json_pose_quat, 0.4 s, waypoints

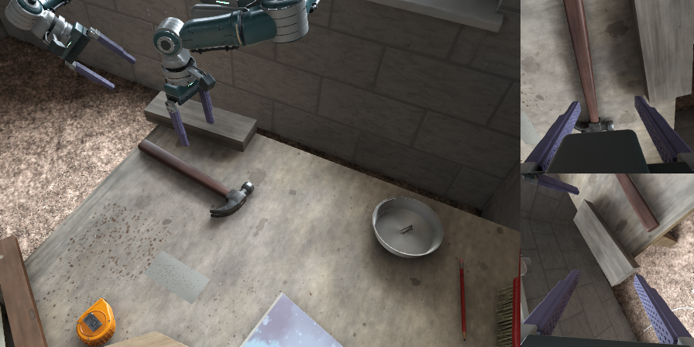R 324 -169 172, -37 57 -73, 54 -51 -67, 80. L 363 77 124, 4 16 -99, -99 13 -2, 80. Camera 902 518 793, -56 -29 -77, -46 89 1
{"right": {"position": [0.324, -0.169, 0.172], "rotation": [0.359, -0.866, -0.340, 0.074], "gripper": 0.080}, "left": {"position": [0.363, 0.077, 0.124], "rotation": [0.066, -0.659, 0.748, 0.047], "gripper": 0.080}}

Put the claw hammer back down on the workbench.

{"left": {"position": [0.352, 0.081, 0.139], "rotation": [0.062, -0.658, 0.748, 0.053]}}
